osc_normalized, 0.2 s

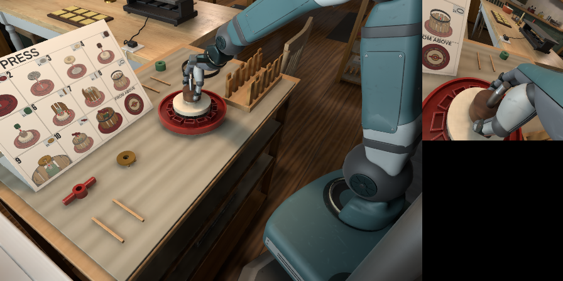R 578 110 104, 5 25 -97, 99 -17 0, 49, tips 16 13 124, 24 76 125, 7 77 125. Base. Camera -62 453 572, 61 -40 -68, -54 -84 0

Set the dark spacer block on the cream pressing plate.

[0.000, 0.000, 0.000, 0.000, 0.000, 0.000, -0.14, -0.001, -0.038, 0.001, 0.001, 0.030, 0.000, 0.000, 0.030, 0.001, 0.000, 0.000, 0.000]
